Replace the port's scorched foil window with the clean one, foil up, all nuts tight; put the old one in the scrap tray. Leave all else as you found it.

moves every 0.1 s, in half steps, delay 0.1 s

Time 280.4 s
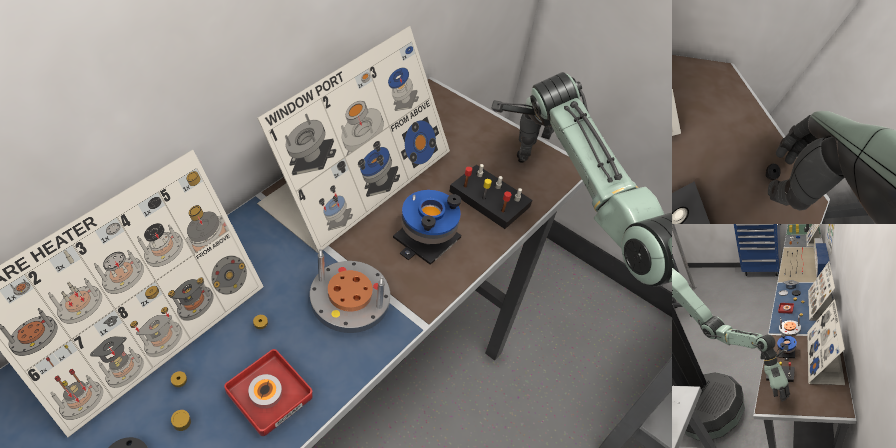C549 R610738516500600500534500594038t520527649i531584650m509585650r487548579e631690405

hold
hold
R499514503t500503500i500498500m500498500
R497528508t500504500
R499530507t500509499i499496500m499496499r500500498
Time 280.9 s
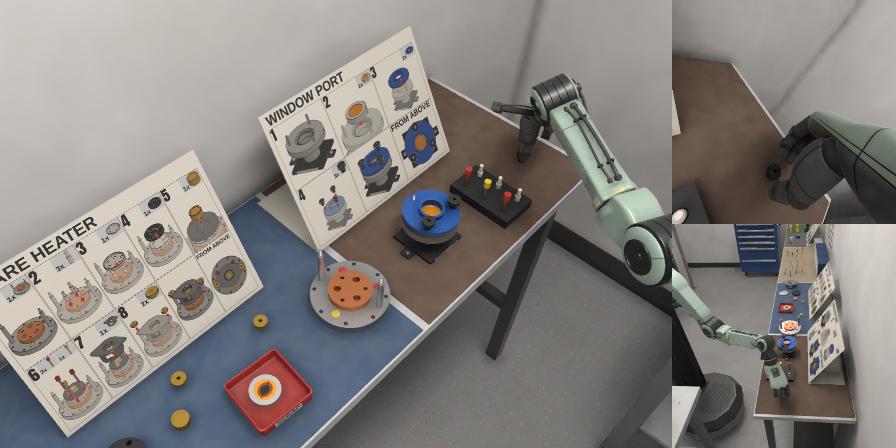C549 R610738516500600500534500594038t520527649i531584650m509585650r487548579e631690405

R499522503t500501500i500499500m500499500r500500501
R500512500r500500501
hold
Rt500498500
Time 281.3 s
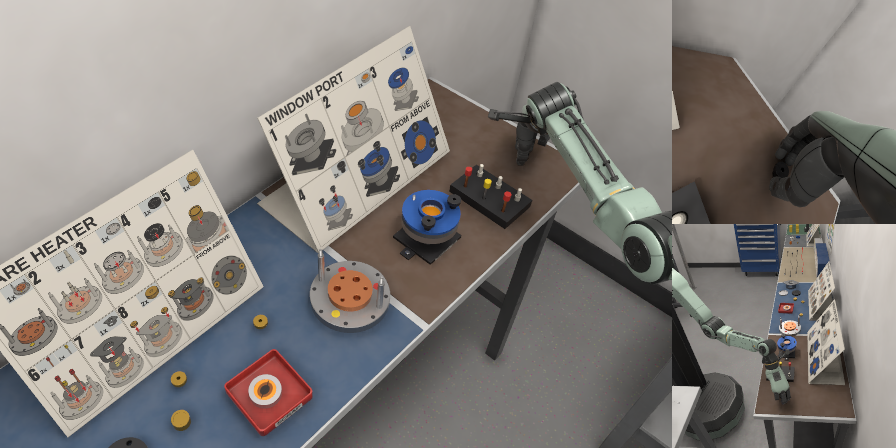C549 R610744518500600500534500594029t520533648i530581650m508582650r487548579e631689406

Rt500502500i500498500m500498500
Rt500505500i500495500m500495500
Ri500495500
Rt500505500i500495500m500495500
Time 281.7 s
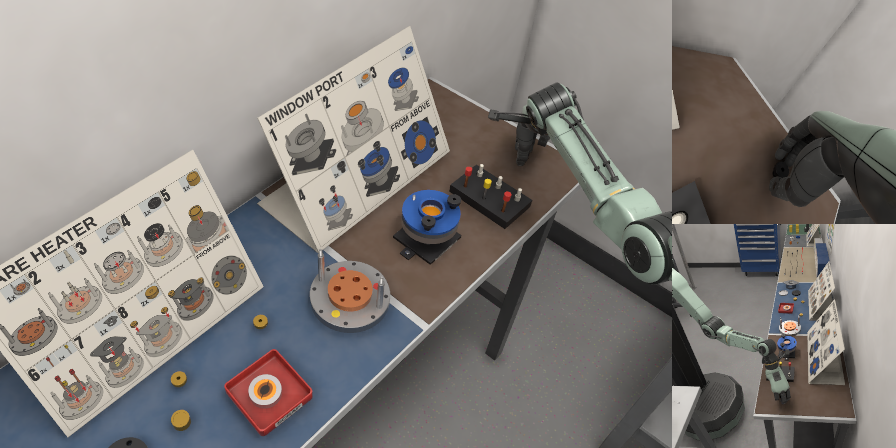C549 R610744517500600500534500594026t520534649i531579650m509579650r487548580e631690406

Rt500504500i500495500m500495500
Rt500504500
Rt500504499i500499499m499498499r500500499
Rt501509497i499498499m499497498r500500496
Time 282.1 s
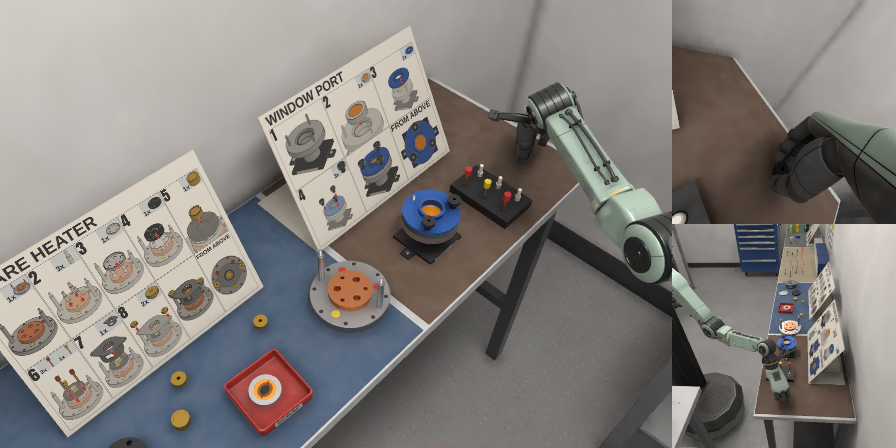C549 R610744517500600500534500594019t520536649i531574650m509575650r487548580e631690406

Rt501513496i499496498m499495497
R500504500i499495498r500500496
Rt500509498i499494499m500494498r500500497
R500502500i499495499r500500497
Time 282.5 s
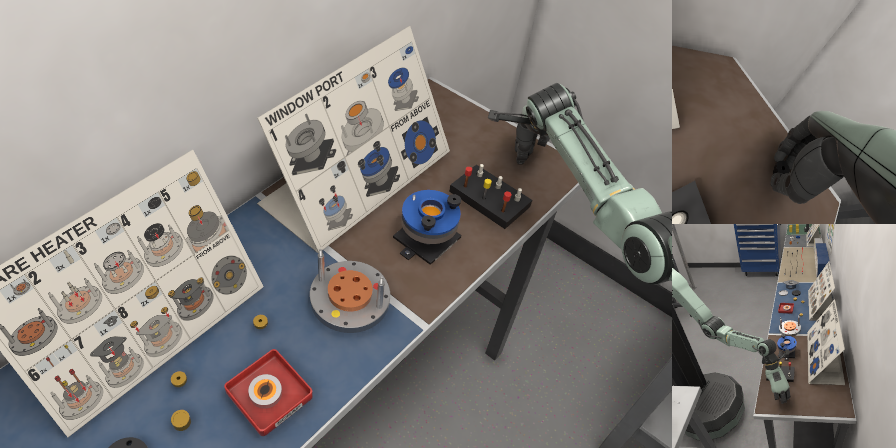C549 R610744517500600500534500594017t520538648i531574649m507575649r487548575e631689406

Rr500500497
Rt500510497r500501497
Rt500512496r500501497
R499500498t500515496i499494498m500494498r500501497
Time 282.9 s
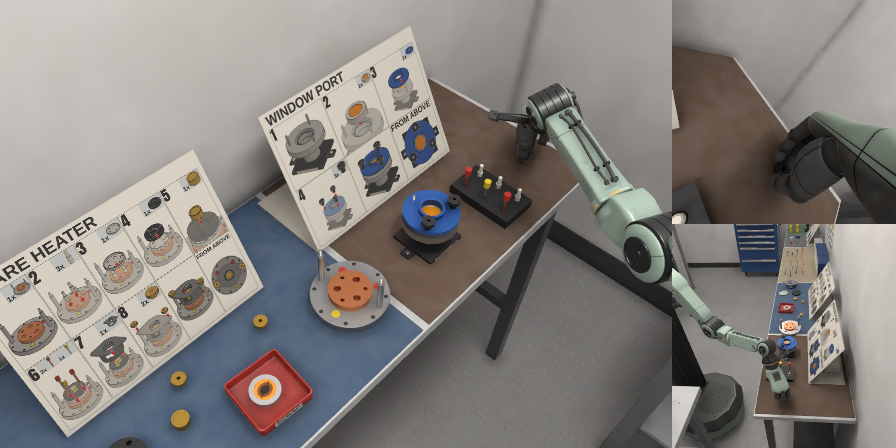C549 R610744518500600500534500594017t520538649i530573650m508574649r487549572e631689406

R499488498t500514496r500501497
R500468500t500511497i499495499m500494498r500501498
R501440502t500509498i500496499m500495498r500502499
R500416500500498500500r500502499
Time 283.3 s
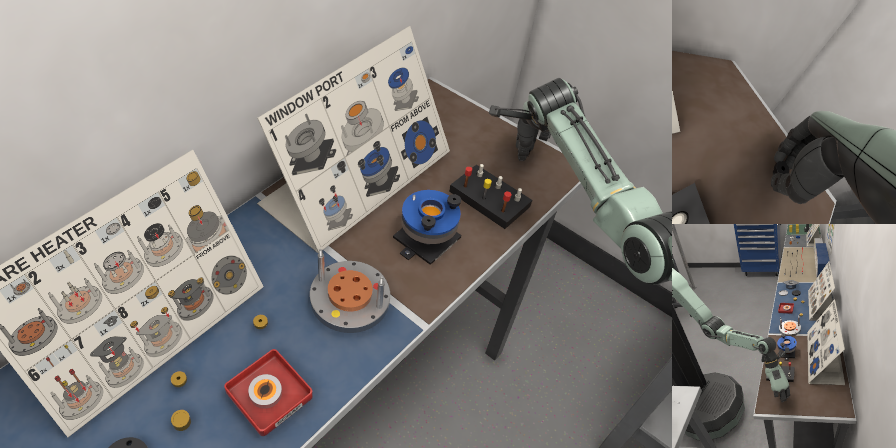C549 R610740517500600500534500594017t520538648i530574650m508575650r487550568e631690406

R497402497t500510497
R490400491500498500500t500512497i499495499m500494498
R463422475500496500500t500513496i499494498m500493497
R437452456497496499500t500514496
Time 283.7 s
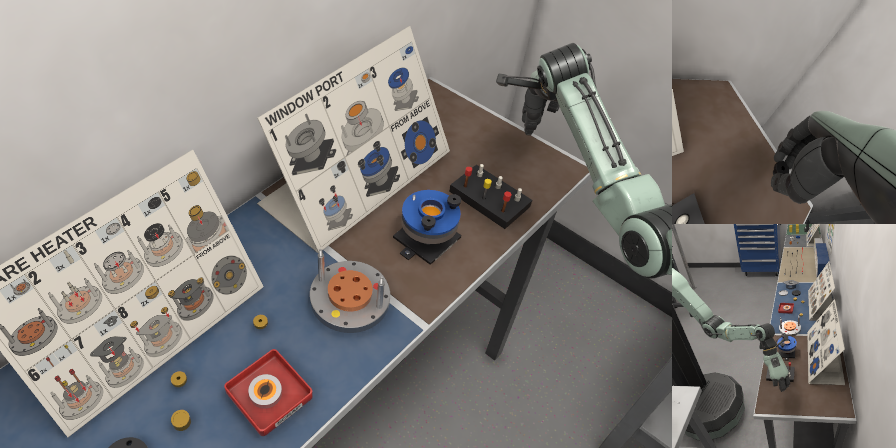C549 R608719516500600501532499595017t519538648i531574650m508575650r487552567e630688407

R420480441497496499500
R411494437
R411500437
R413500438500496500500
